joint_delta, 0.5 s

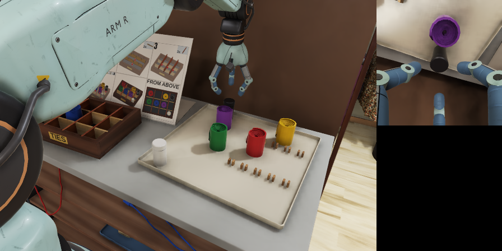R joints -2 65 41 0 62 -76, 718 26 115, 12 1 -99, 22 98 3, 61, tips 0 -39 146, 33 19 146, -33 19 146. Torso joints 311. Base. Camera -65 -249 488, 75 40 -53, 48 -88 1

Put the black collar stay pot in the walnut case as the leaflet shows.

R500512493497492501499t500500500i500500500m500500500 B500500500
